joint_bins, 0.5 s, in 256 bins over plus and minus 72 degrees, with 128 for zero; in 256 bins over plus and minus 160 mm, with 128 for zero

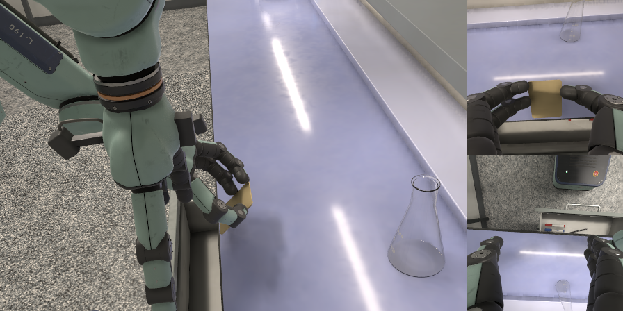R joints 3 28 -1 101 -41 61 -95, 582 -310 207, 0 0 -100, 0 100 0, 152, tips 0 -92 177, 15 90 178, -15 90 178. L joints -66 77 -44 105 23 -13 124, 667 -82 71, 71 0 -71, 0 -100 0, 51, tips 0 37 162, 15 -36 162, -15 -36 162. Torso joints 539. Camera 670 -721 578, -1 84 -55, 99 -6 -11

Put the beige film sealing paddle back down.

128 128 128 128 128 128 128 255 128 128 128 128 128 128 128 128 128 154 113 138 123 102 143 106 60 128 128 128 128 128 128 128 128 128 128
